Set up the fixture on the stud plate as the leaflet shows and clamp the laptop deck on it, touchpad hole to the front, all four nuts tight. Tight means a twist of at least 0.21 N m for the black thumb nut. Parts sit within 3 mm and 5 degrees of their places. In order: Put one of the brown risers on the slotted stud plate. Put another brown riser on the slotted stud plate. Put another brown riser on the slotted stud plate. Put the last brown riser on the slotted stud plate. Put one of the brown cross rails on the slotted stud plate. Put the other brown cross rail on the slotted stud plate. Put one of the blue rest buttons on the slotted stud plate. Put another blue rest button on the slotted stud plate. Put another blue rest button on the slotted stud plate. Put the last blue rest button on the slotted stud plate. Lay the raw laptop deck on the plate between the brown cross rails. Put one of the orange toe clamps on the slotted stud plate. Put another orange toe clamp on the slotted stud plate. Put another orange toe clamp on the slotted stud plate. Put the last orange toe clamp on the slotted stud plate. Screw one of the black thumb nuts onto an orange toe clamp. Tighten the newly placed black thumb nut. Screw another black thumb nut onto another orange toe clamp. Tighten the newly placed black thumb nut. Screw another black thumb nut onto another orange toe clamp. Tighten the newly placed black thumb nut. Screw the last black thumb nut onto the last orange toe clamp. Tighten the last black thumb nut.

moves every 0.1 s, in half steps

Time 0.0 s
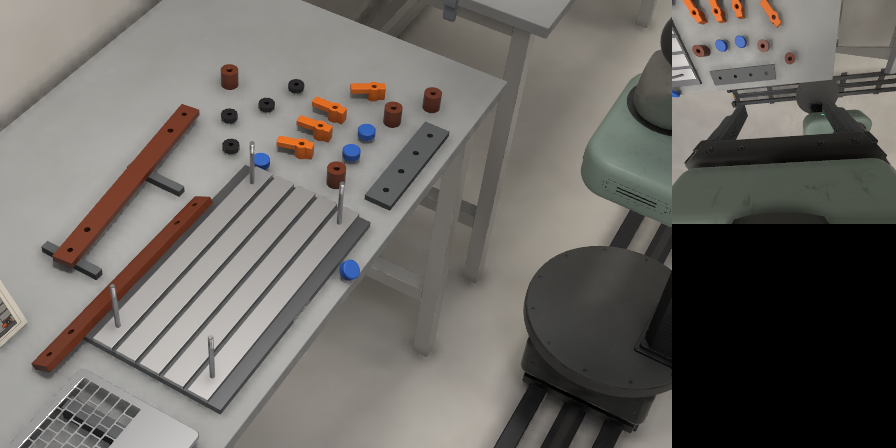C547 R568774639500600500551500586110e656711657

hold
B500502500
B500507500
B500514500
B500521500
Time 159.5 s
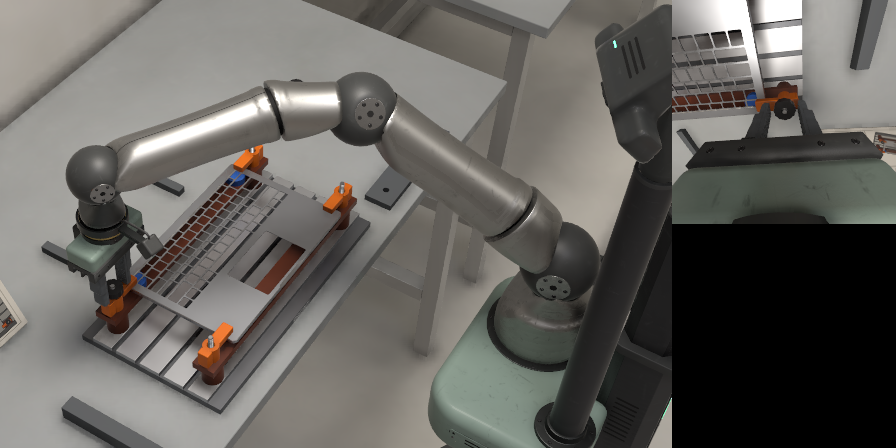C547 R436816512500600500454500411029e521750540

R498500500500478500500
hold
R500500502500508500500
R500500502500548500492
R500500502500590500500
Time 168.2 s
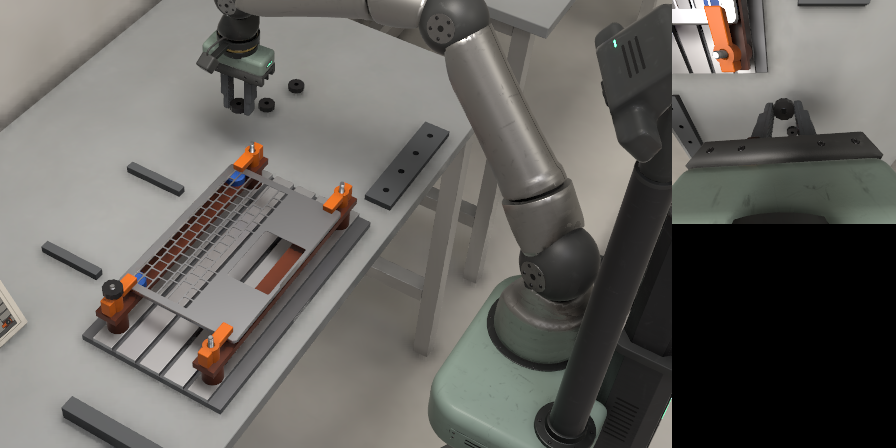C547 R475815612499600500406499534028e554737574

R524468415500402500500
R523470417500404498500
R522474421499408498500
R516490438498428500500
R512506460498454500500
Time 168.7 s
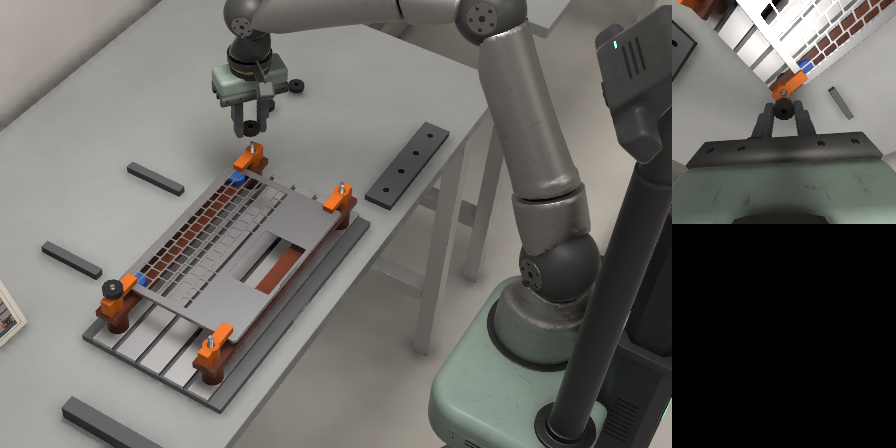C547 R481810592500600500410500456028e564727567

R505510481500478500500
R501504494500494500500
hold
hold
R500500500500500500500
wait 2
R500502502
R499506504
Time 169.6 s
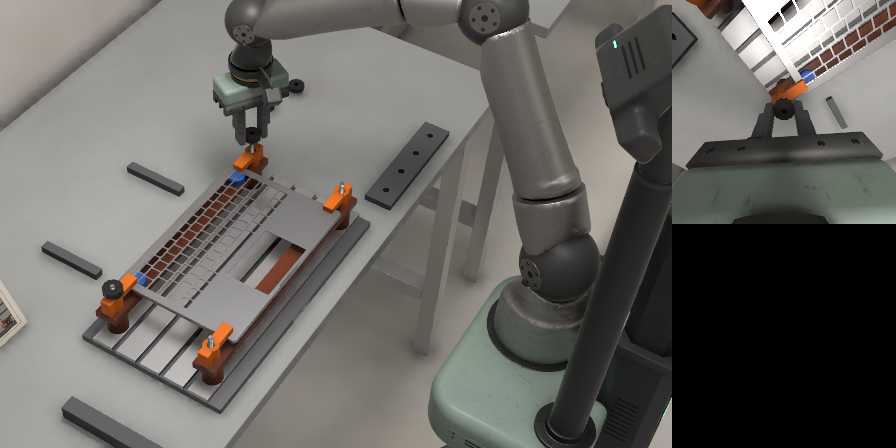C547 R481811590500600500413500450028e565726567

R499512504
R500518500
R500520500
R500520502500508500500
R500512500500548500500
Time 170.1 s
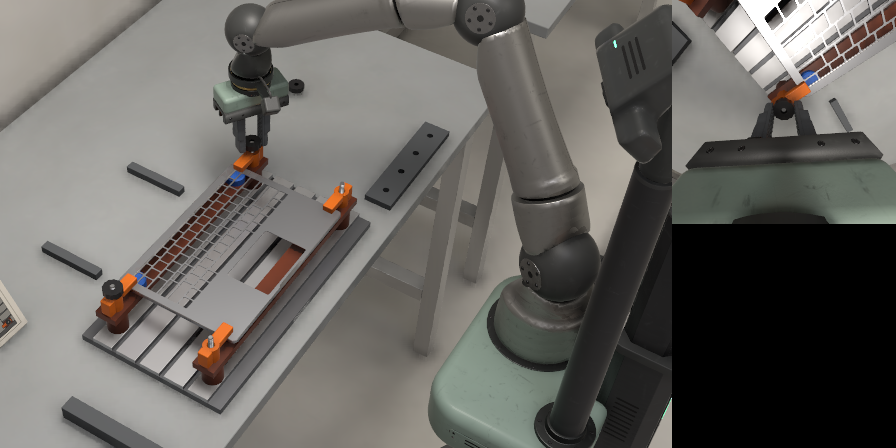C547 R481816591500600500410500457028e564727568

R500504500500592500500
R500502502500612500500
R500502500500614500500
R500502500502614500500
R498502500500614500500
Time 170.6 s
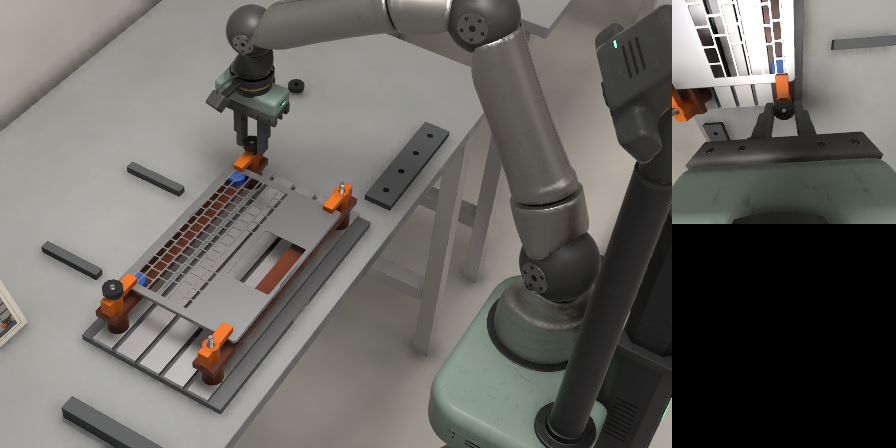C547 R482816591500600500419500558028e561725561

R498502500500614500500
R498502500500614500500
R498502500500614500500
R498502500500614500500
R498502500500614500500
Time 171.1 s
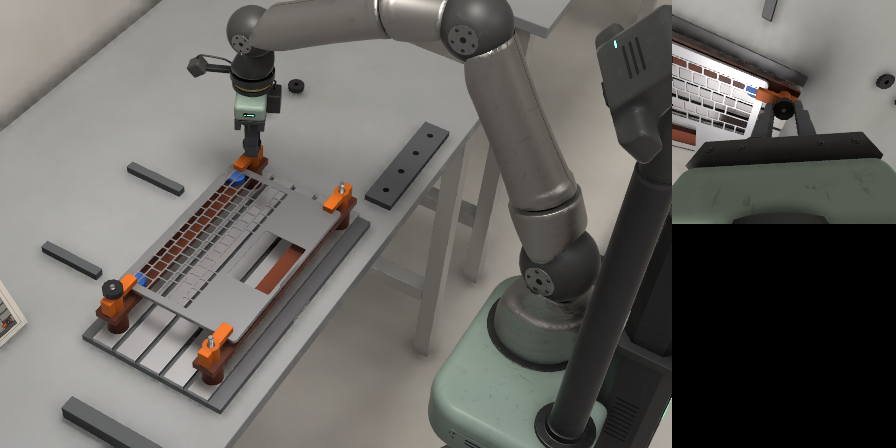C547 R482816590500600500504500600028e558724555

R498502500500614500500
R498502501500616500500
R498502501500614500500
R498502501500614500500
R498502501500614500500
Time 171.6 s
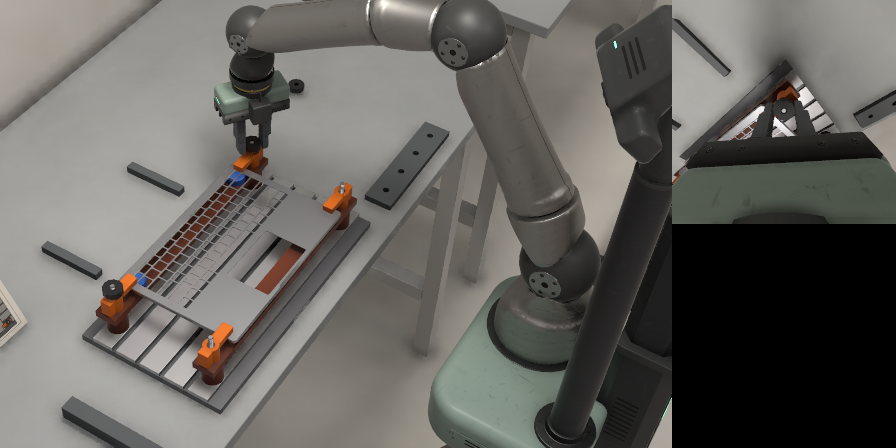C547 R482816590500600500595500532028e555723549

R498502501500614500500
R498502501500614500500
R498502501500614500500
R498502501500614500500
R497502503500616500500
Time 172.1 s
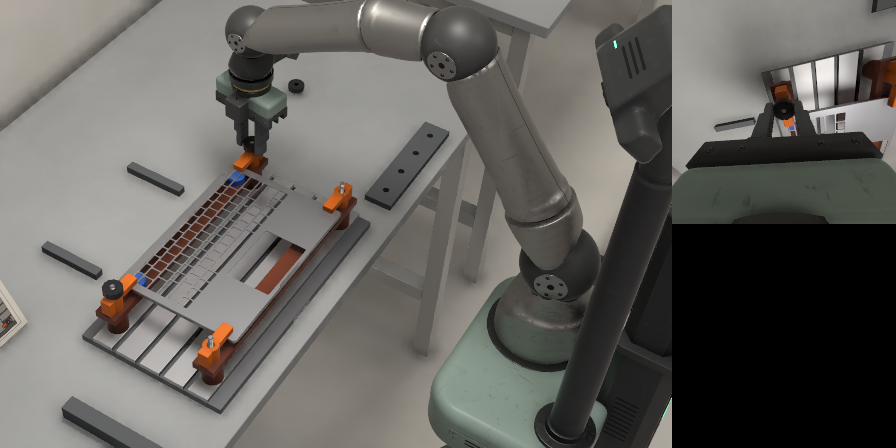C547 R481816590500600500571500430028e551724544

R497502503500614500500e489502487
R497502503500614500500
R500502502500606500500
R500502502500566500500
R500502502500522500500
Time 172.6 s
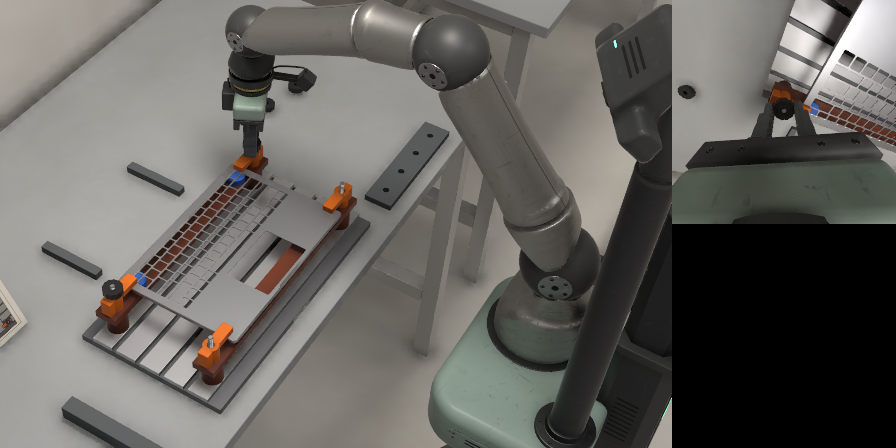C547 R481816590500600500496500400028e549724540

hold
hold
R498502501500500500511
hold
R500502500
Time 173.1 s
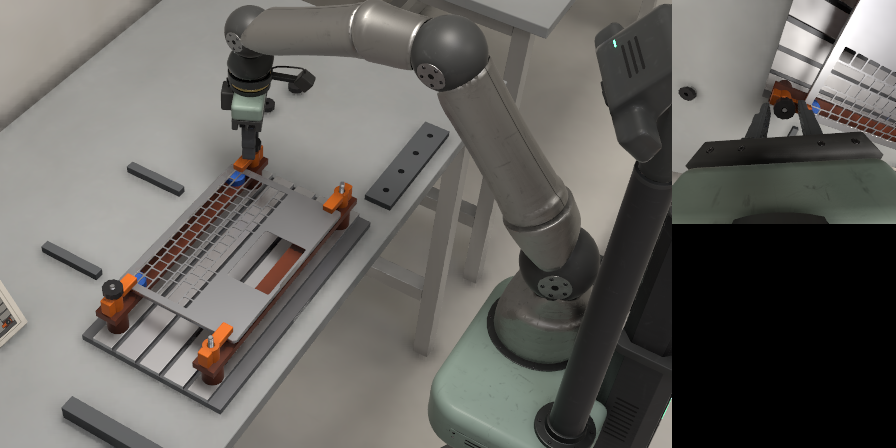C547 R481816591500600500494500400039e548724540

hold
R500500500500472500500
R500500500500426500500
R500498500500396500500
R502498500500386500500
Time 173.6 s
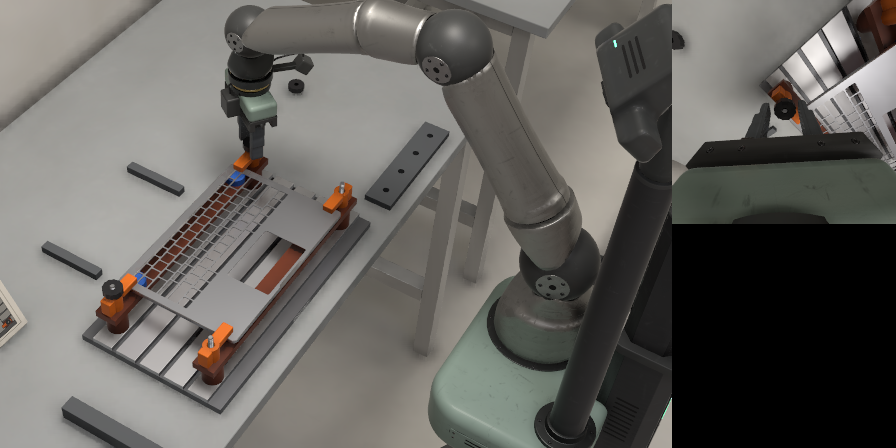C547 R481816590500600500551500414039e550724542

R500498500500384500500
R500498500500384500500
R500500500500386500500
R502500500500386500500
R500500500500384500500
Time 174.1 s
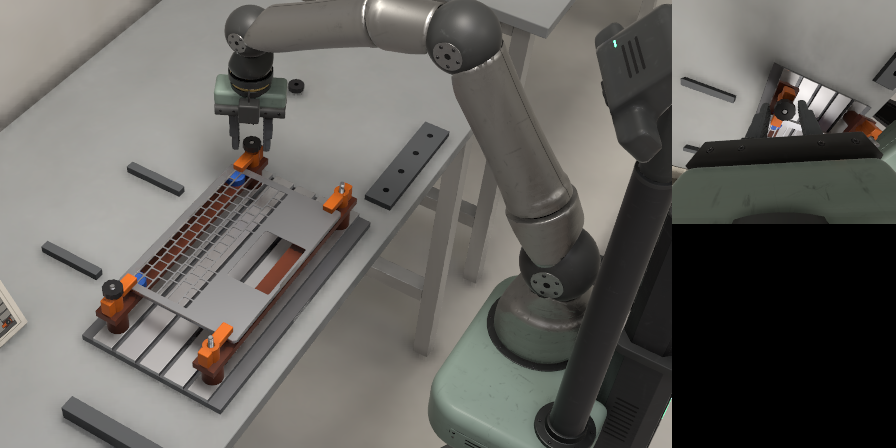C547 R481816591500600500600500508039e553723547

R500498500500386500500
R500498500500386500500
R500498500500384500500
R500500500500386500500
R500500500500386500500
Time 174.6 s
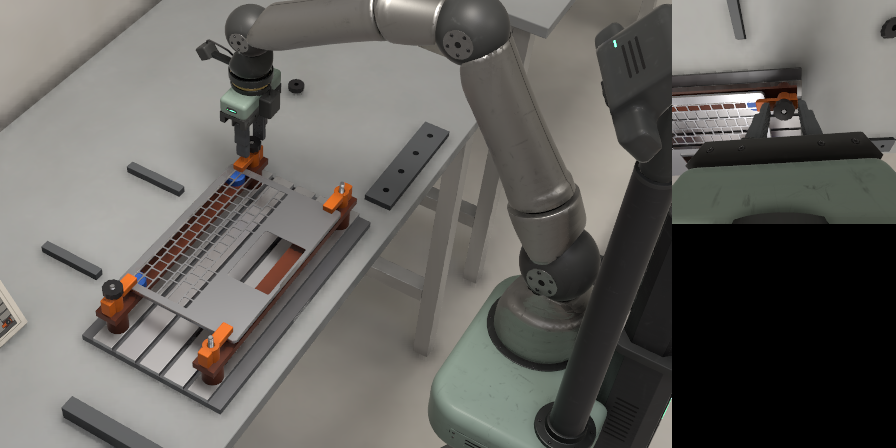C547 R481815590500600500538500592039e556723552

R500500500500384500500
R500500500500384500500
R500500500500386500500
R502500500500386500500e513506528
R500500500500386500500
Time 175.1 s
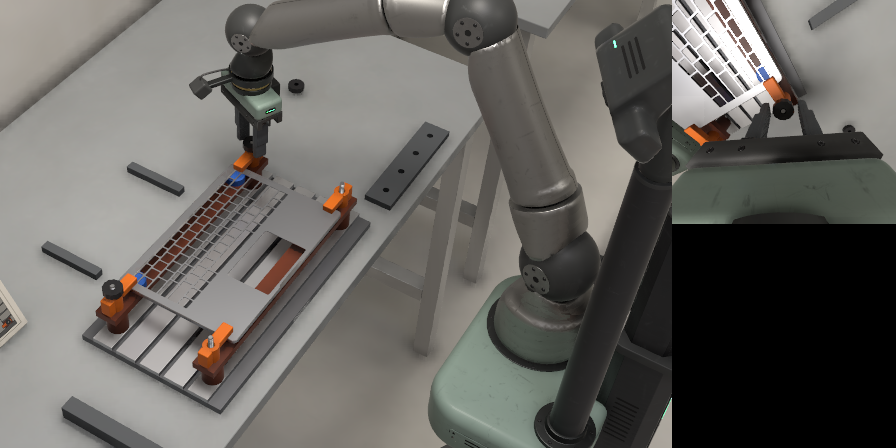C547 R481815591500600500434500575039e560724558

R500500500500386500500
R500502500500386500500
R500502500500384500500
R500500500500384500500
R500498500500386500500
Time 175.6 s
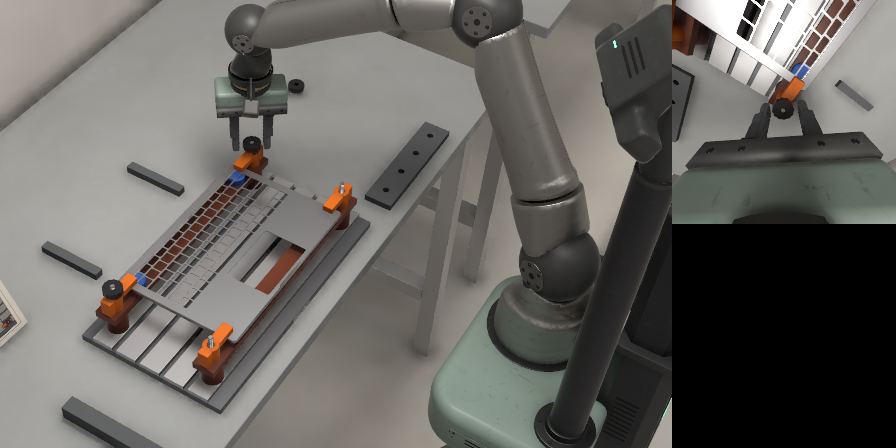C547 R481815590500600500403500474039e563726565

R500500500500412500484
R500500500500460500500
R500500500500490500500
R500500500
hold
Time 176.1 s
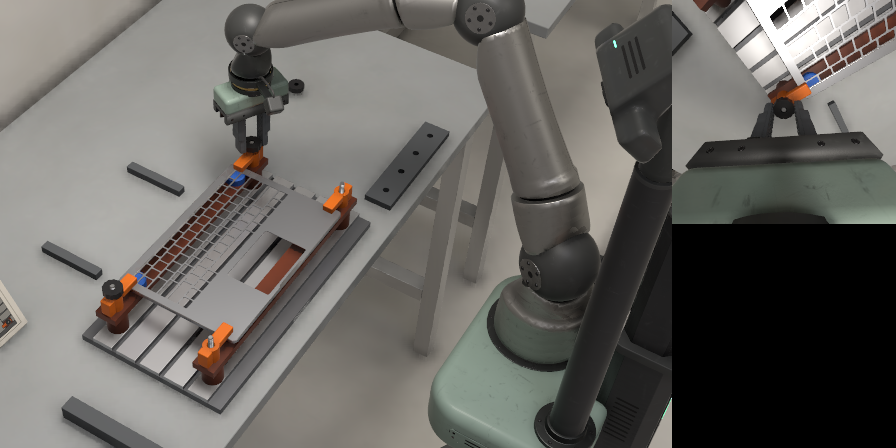C547 R481815591500600500415500447029e564727568

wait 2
R500500500500500500492
R500500500500528500500
R500500500500574500500
R500500500500604500500
R498502500500614500500
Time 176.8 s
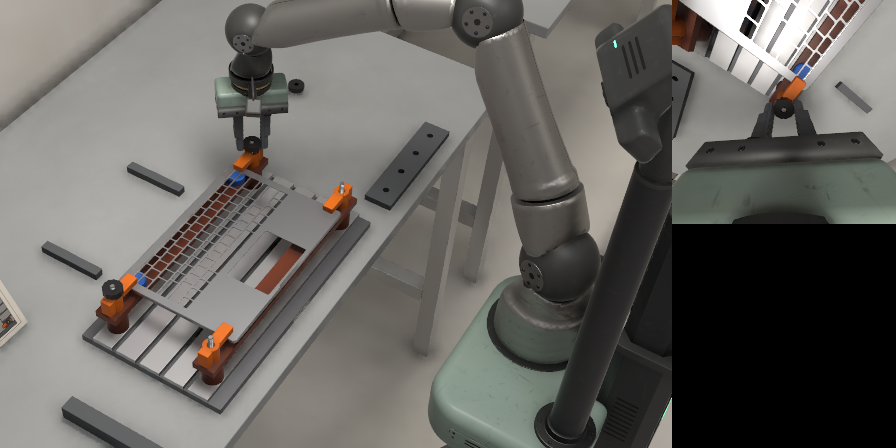C547 R481815591500600500400500493028e562726564

R498502500500616500500
R498502500500614500500
R498502500500614500500
R496502499500614500500
R496502499500614500500
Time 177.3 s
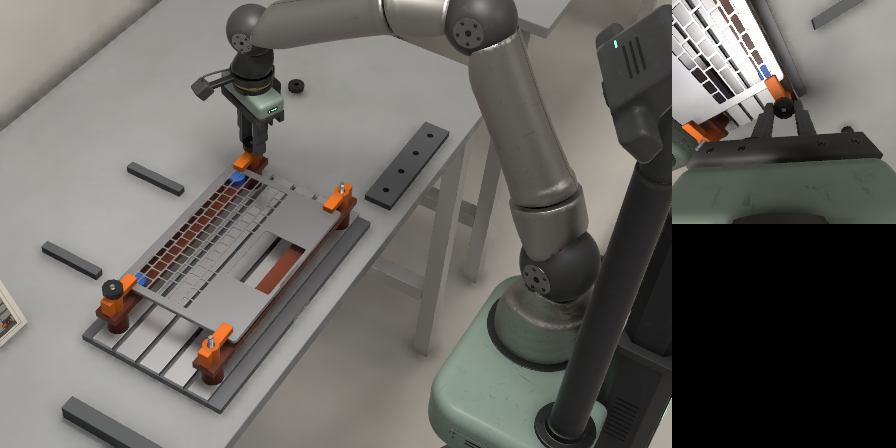C547 R482815590500600500440500580028e559724558

R496502501500616500500
R496502501500616500500
R496502501500616500500
R496502501502614500500
R495502503502614500500
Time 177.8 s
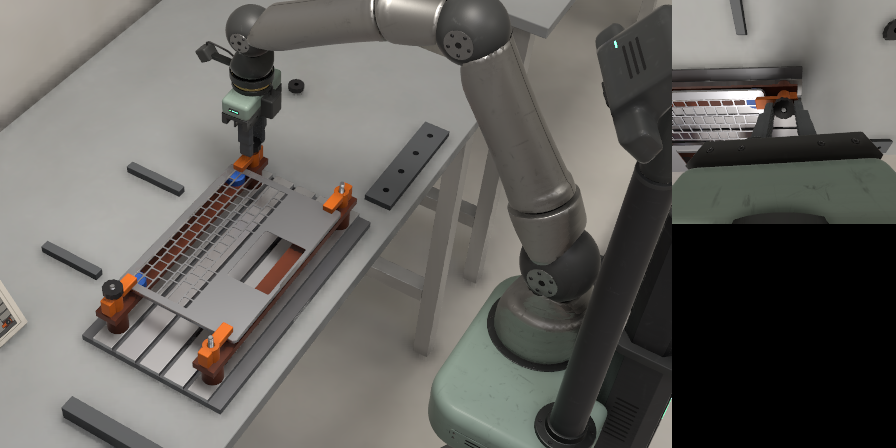C547 R482815590500600500554500584028e556723551

R495502503500616500500
R497502503502616500500
R497500503502614500500
R497500503502614500500e493500488
R497500503502614500500
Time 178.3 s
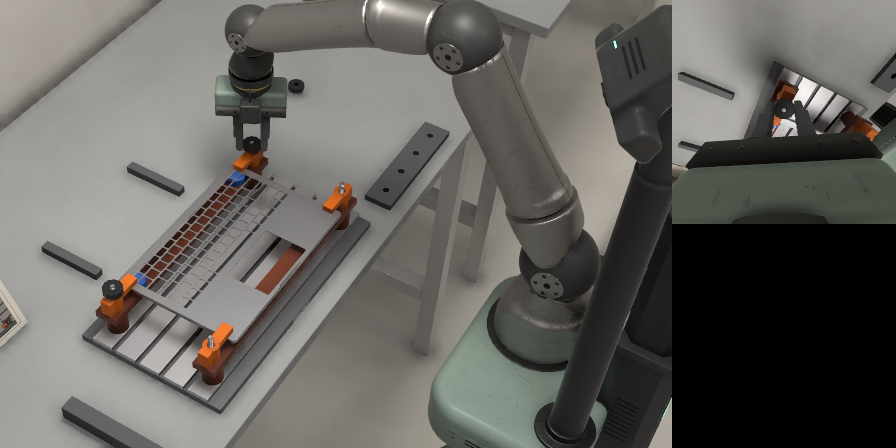C547 R481816590500600500599500489028e553723547

R499500504502616500504
R499500504502616500500
R499502504500614500500
R500502502500614500500
R500502502502616500500
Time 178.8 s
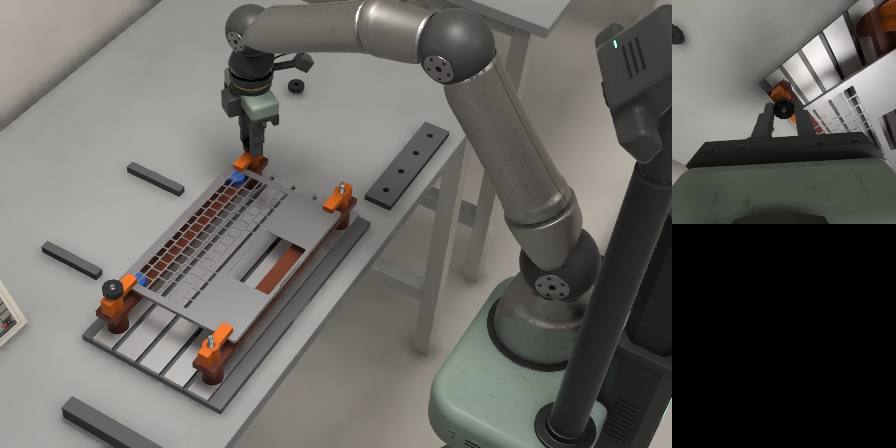C547 R481816590500600499535500406028e550724542

R500500502500590500500
R500500502500542500500
hold
hold
R500500502500500498510
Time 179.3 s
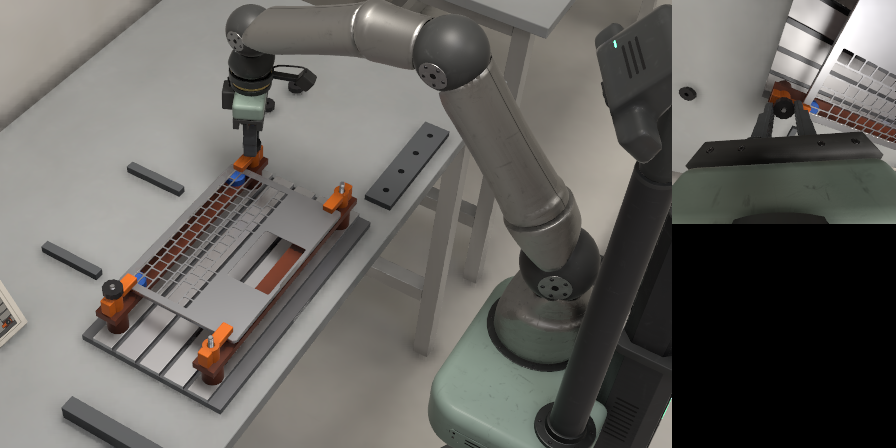C547 R481816590500600500495500400028e549724540

hold
hold
hold
R500502500500490502500
R500502500500450502500
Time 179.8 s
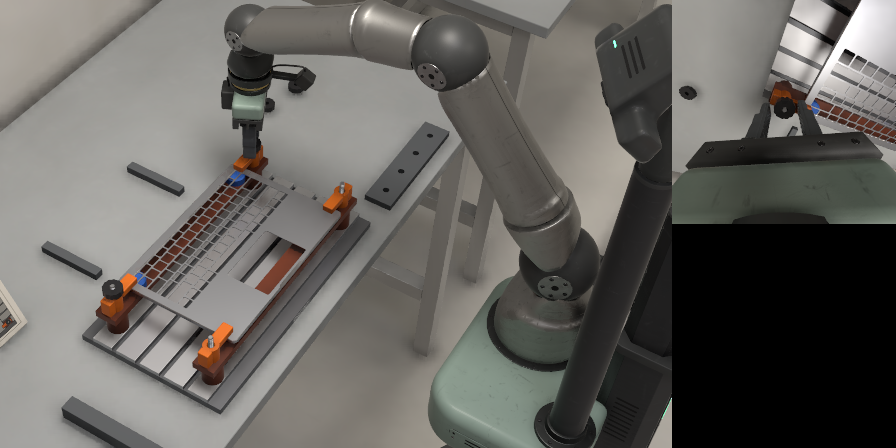C547 R481816591500600500496500400038e549724540

R500500500500408500500
R500498500502388500500
R500498498500384500500
R502500499500386500500
R500502500500386500500
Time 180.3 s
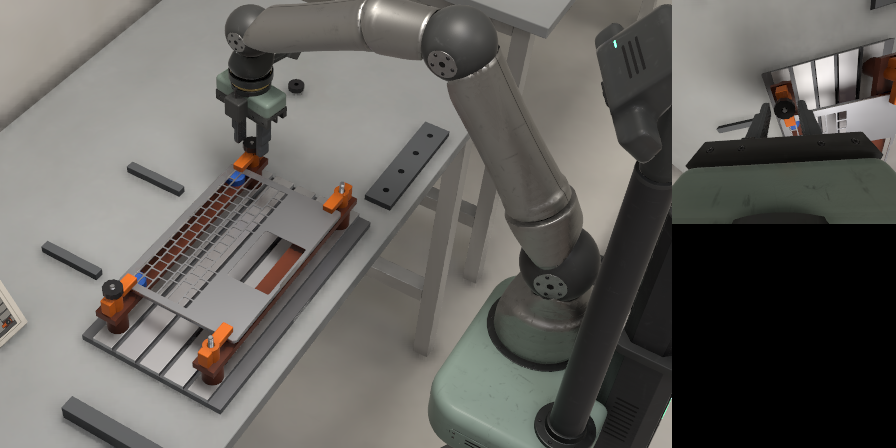C547 R481816590500600500583500444038e552723544

R500500500500384500500
R500500500500384500500
R500500500500386500500
R500500500500386500500
R500500500500386500500
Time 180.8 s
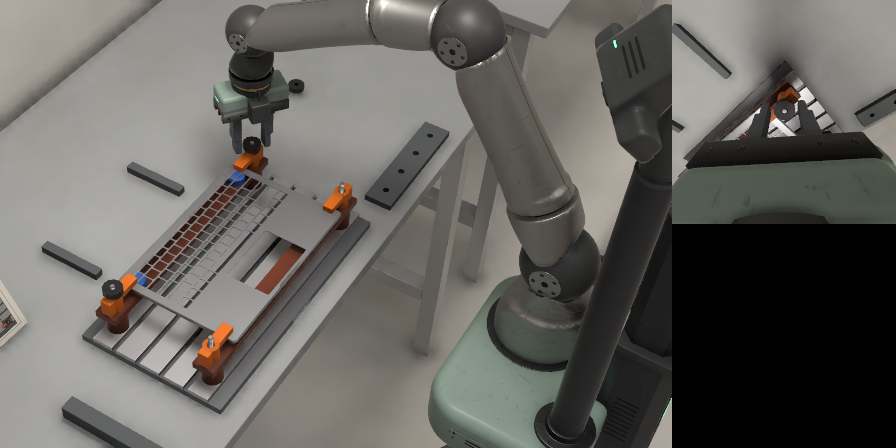C547 R481816590500600500592500540038e555723550

R500500500500386500500
R500500500500384500500
R500500500500386500500
R500500500500386500500
R500502500500384500500
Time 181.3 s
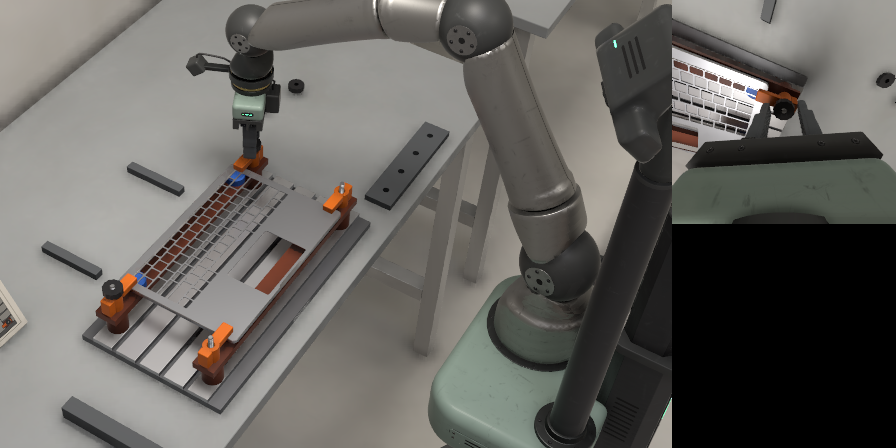C547 R481816590500600500495500600038e558724555

R500500500500384500500e513504528
R500500500500386500500
R500500502500386500500
R500500500500386500500
R500500500500386500500
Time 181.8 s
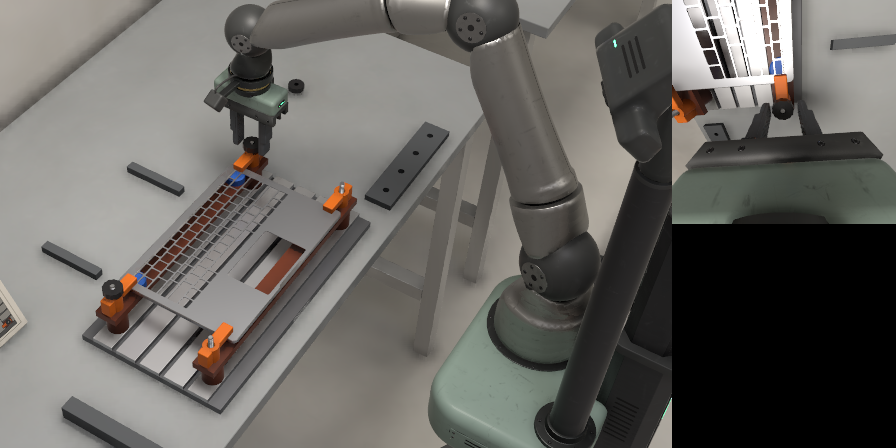C547 R481816591500600500408500540038e561725562

R500500500500384500500
R500500500500386500500
R500500500500394502485
R500500500500434502500
hold
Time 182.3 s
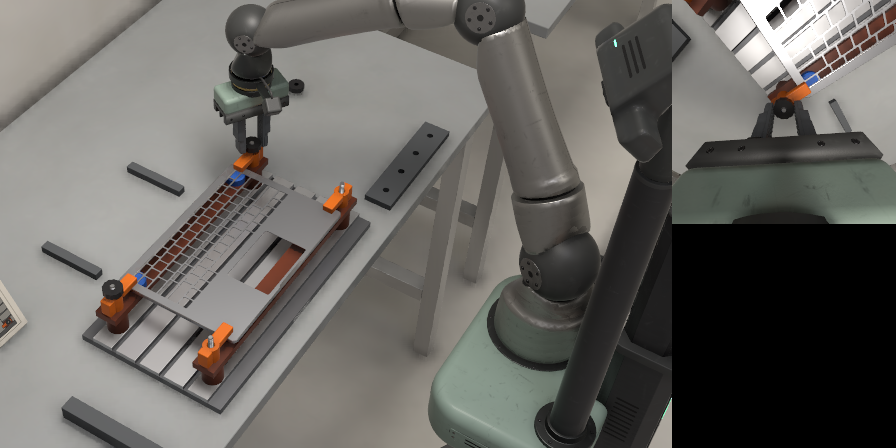C547 R481816591500600500413500451028e564727568

R500500500500498500500
R500500500500508500493
R500500500500548500504
R500500500500594500500
R498500500500612500500
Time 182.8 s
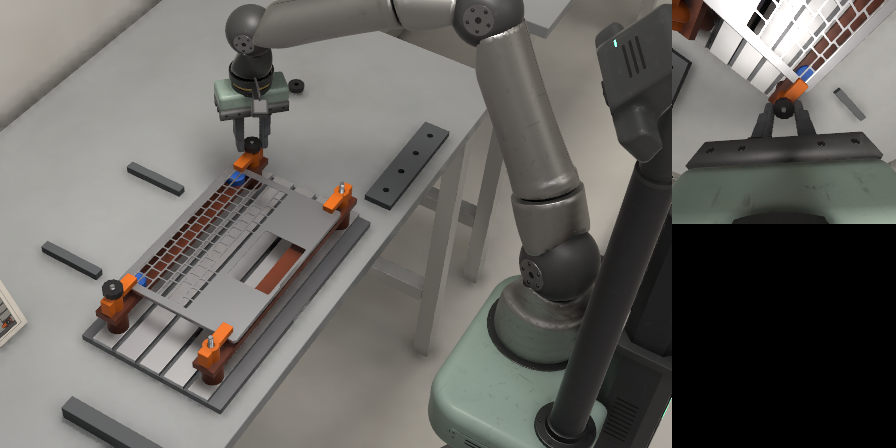C547 R481816591500600500402500483028e563726565

R498500500500614500500
R498500500500614500500
R498500500500614500500
R498500500500616500500
R496500499500616500500
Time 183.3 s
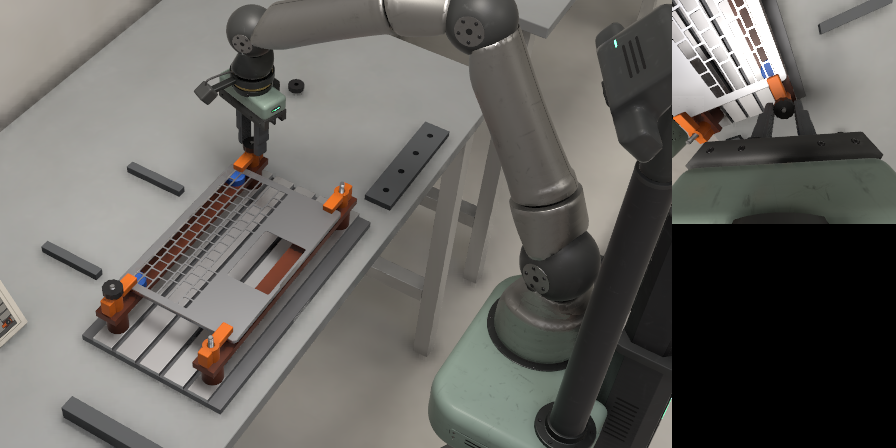C547 R482816590500600500440500580028e560724558

R496500499500614500500
R496500501500614500500
R496500501500616500500
R496500501500616500500
R496500501500614500500
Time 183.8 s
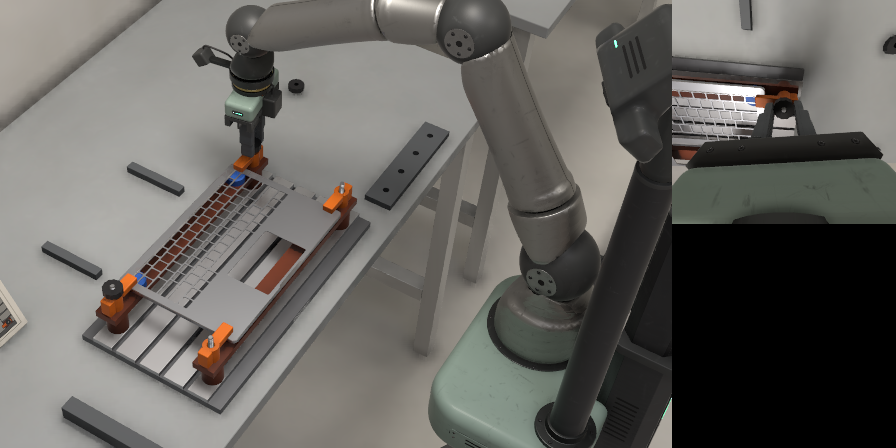C547 R482816590500600500545500589028e556723552

R495500503500614500500
R497500503502614500500
R497500503502614500500
R497500503502616500500
R497500503502616500500
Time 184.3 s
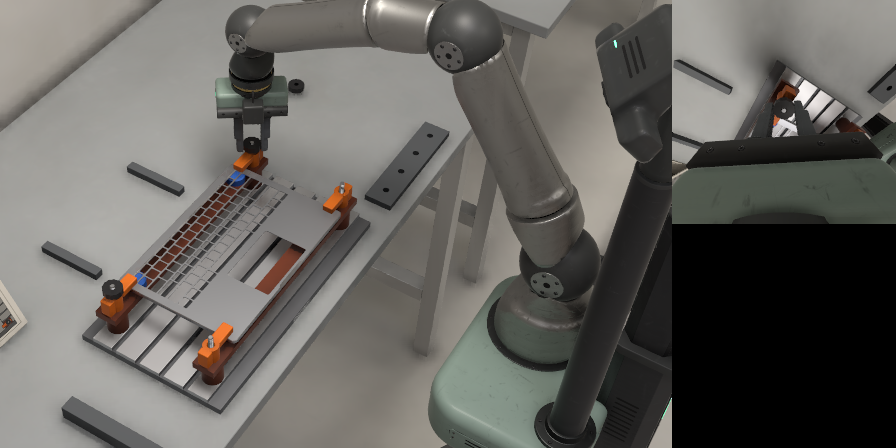C547 R481816590500600499600500500028e553723547

R499500504502614500500e493502488
R499500504502614500500
R499500504500616500500
R499500504500616500500
R500500502500614498500
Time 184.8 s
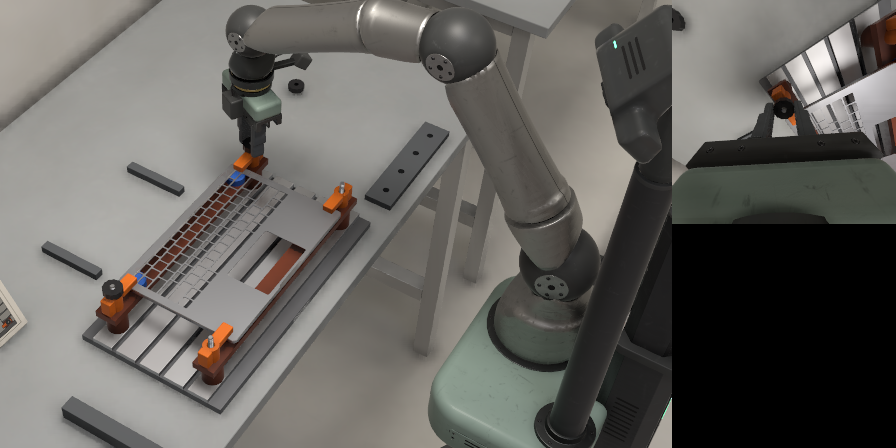C547 R481816590499600500545500411028e550724542

R500500502500606498500
R500500502500566500500
R500500502500524500500
hold
hold
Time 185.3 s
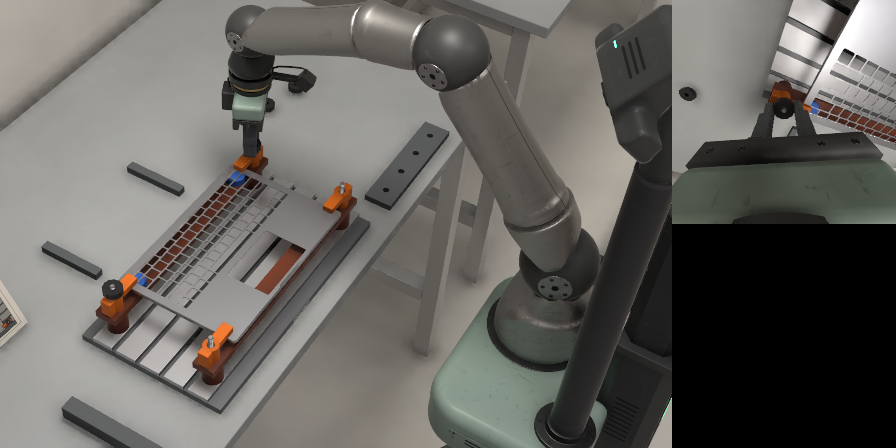C547 R481816590500600500494500400028e549724540

R500500502500498500511
hold
R500502500500490500500
R500502498500450500500
R502500499500408500500
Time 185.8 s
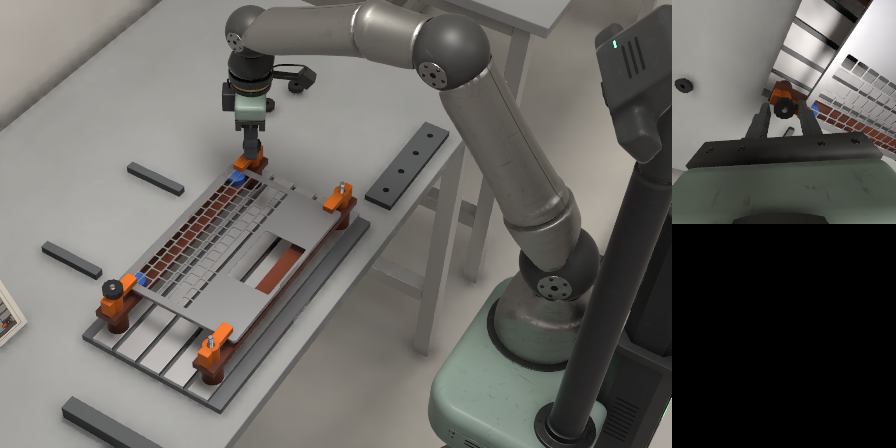C547 R481816590500600500511500401039e549724540

R502498500500388500500
R500500500500386500500
R498500500500386500500
R500500500500384500500
R500500500500384500500
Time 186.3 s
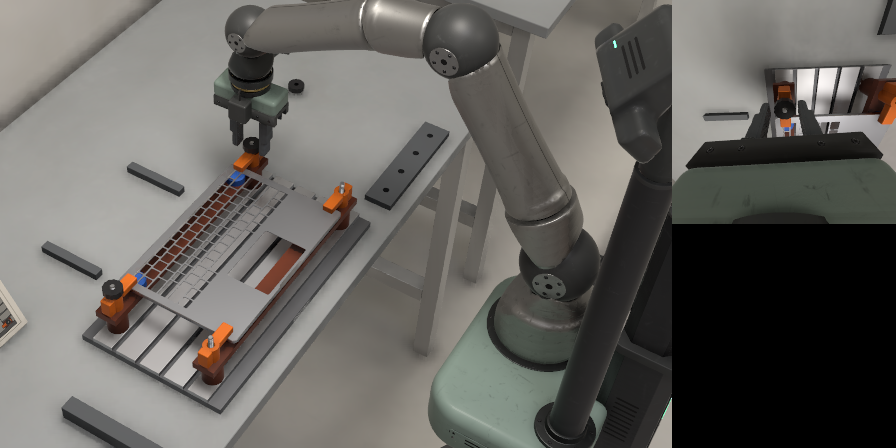C547 R481816590500600500593500464039e552724546

R500500500500386500500
R500500500500386500500
R500500500500386500500
R500500500500386500500
R500500500500384500500
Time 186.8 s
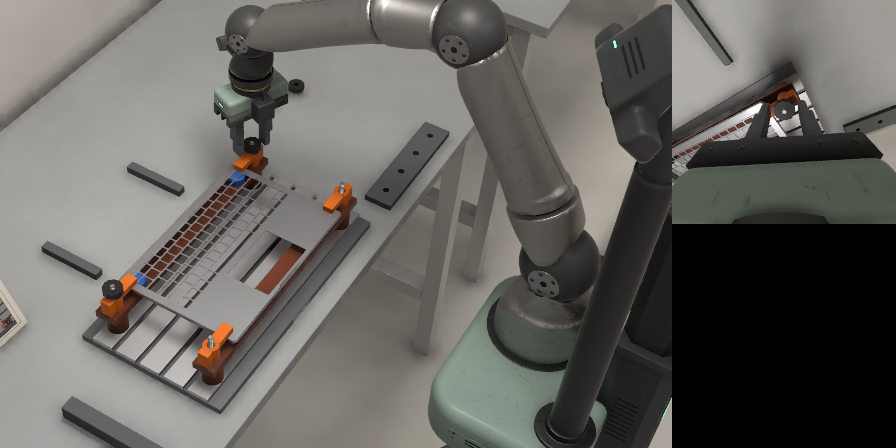C547 R481816590500600500574500567039e555723551

R500502500500384500500
R500502500500386500500
R500500500500386500500
R500500500500386500500
R500500500500386500500
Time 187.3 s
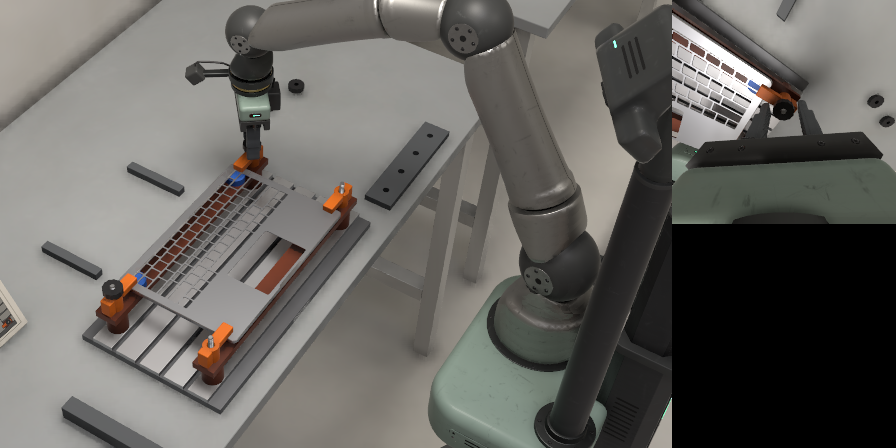C547 R481816590500600500473500596039e558724556

R500500500500384500500
R500498500500384500500e513506528
R500500500500386500500
R500500500500386500500
R500500500500386500500
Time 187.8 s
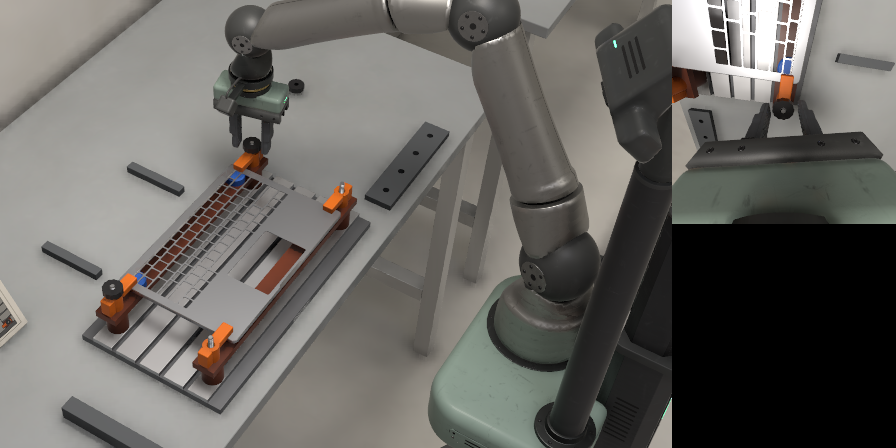C547 R481816590500600500402500518039e561726563

R500500500500386500500
R500502500500394500484
R500500500500434500500
hold
hold
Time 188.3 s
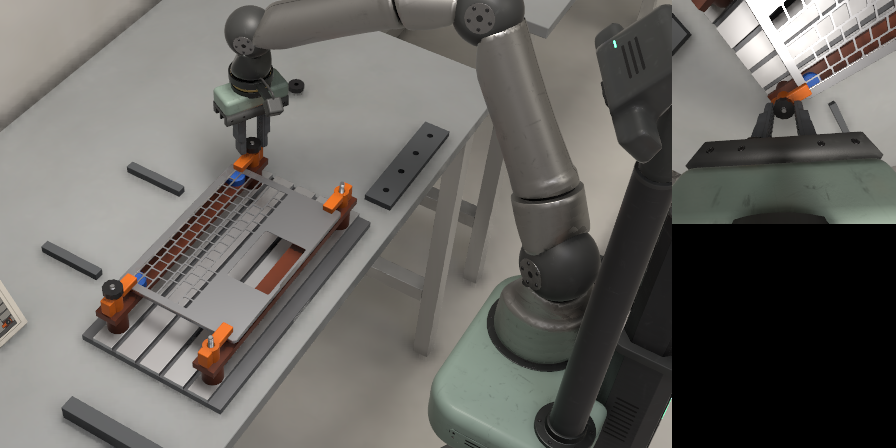C547 R481816591500600500415500448028e564727568

R500500500500508502500
R500500500500548502493
R500500500500594500504
R498500500500612500500
R498500500500614500500
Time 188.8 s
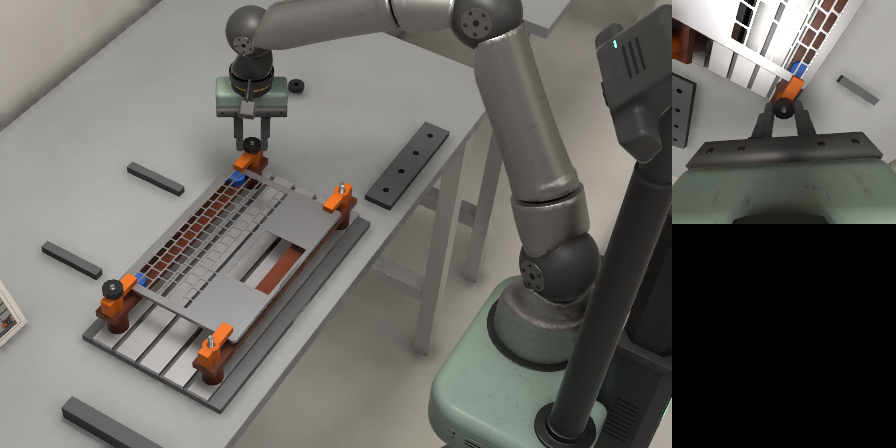C547 R482816591500600500400500504028e562726564

R498500500500614500500
R498500500500614500500
R498500500500614500500
R496500499500616500500
R496500499500616500500
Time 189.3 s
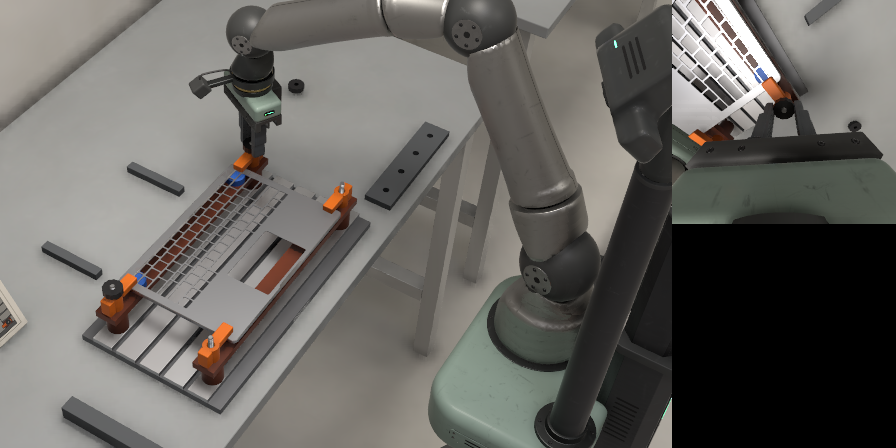C547 R482816590500600500459500591028e559724557

R496500501500614500500
R496500501500614500500
R496500501500616500500
R496500501500616500500
R495500503502614500500
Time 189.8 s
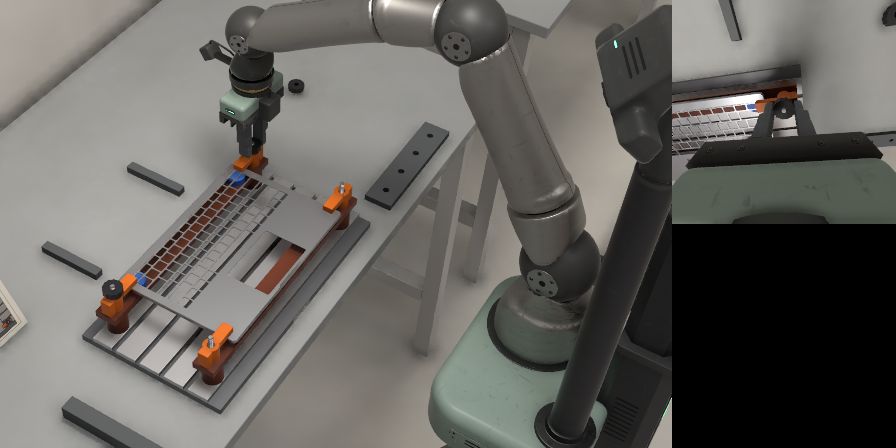C547 R482816590501600499563500577028e555724551

R497500503502614500500
R497500503502616500500
R497500503502616500500
R497500503502614500500e493500488
R499500504502614500500
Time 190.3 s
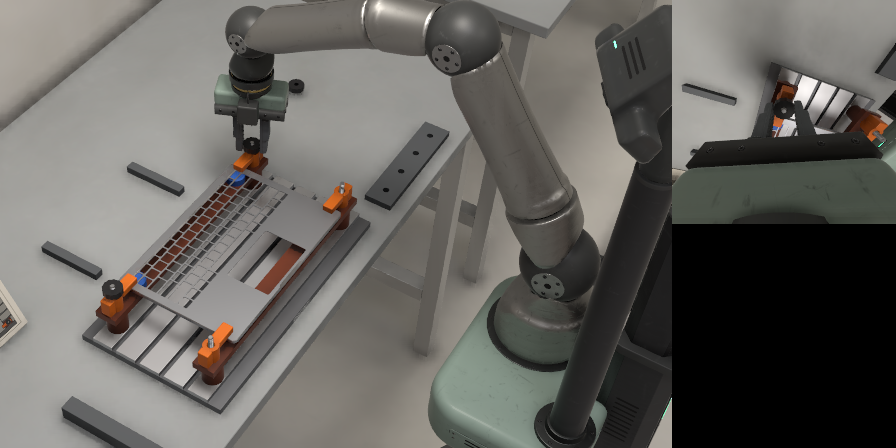C547 R481816590500600499598500478028e553723546

R499500504502616500500
R499500504500616498500
R499500504500614498500
R500500502502614499500
R500500502502608500500
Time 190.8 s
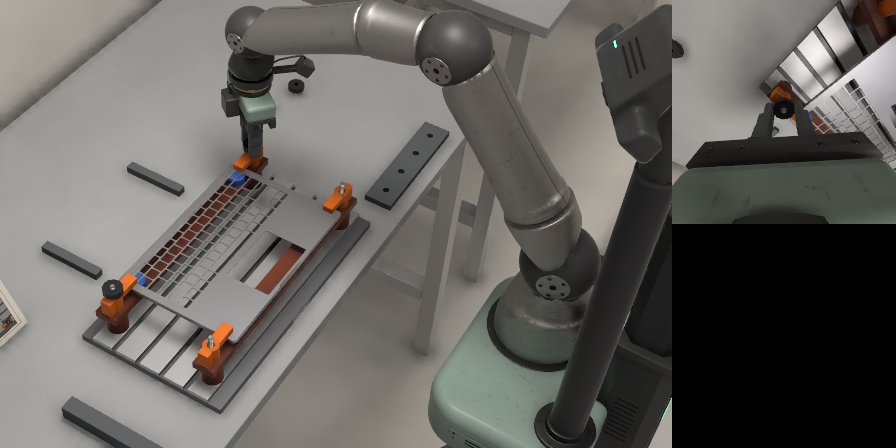C547 R481816590500600500525500403028e549724541

R500500502500568500500
hold
hold
hold
R500500502500500500511
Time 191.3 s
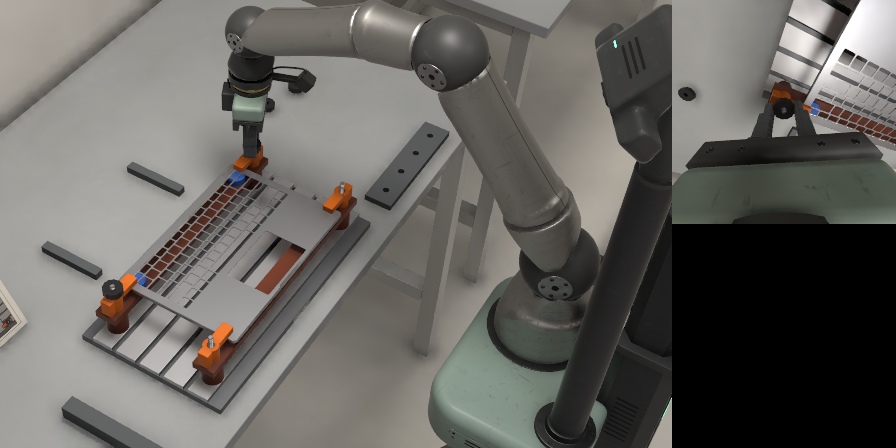C547 R481816590500600500495500400028e548724540

hold
hold
hold
R500500498500472500500
R500500500500426500500
R502500500500394500500
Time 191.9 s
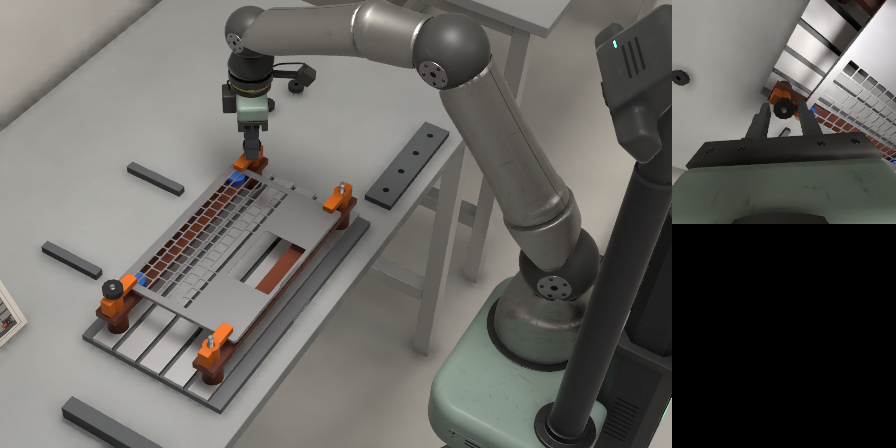C547 R481816590500600500521500402039e549724541

R500500500500386500500
R500500500500386500500
R500500500500384500500
R500500500500384500500
R500500500500386500500
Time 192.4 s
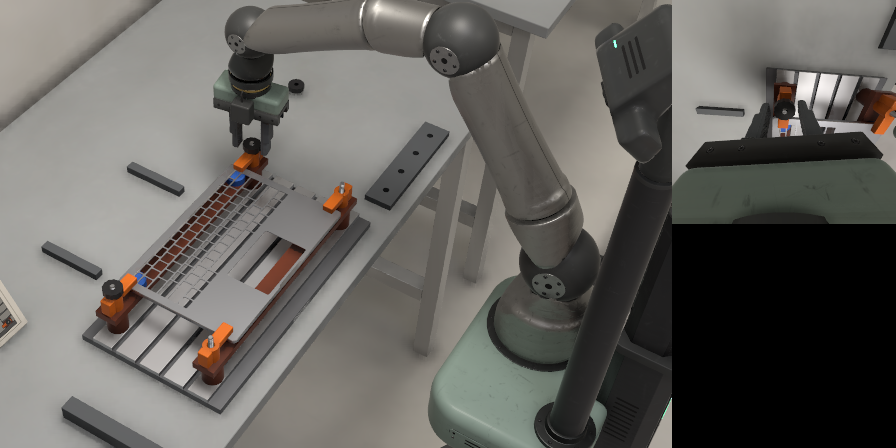C547 R481816590500600500597500475039e552724546

R500500500500386500500
R500500500500386500500
R500500500500386500500
R500500500500386500500
R500500500498386500500
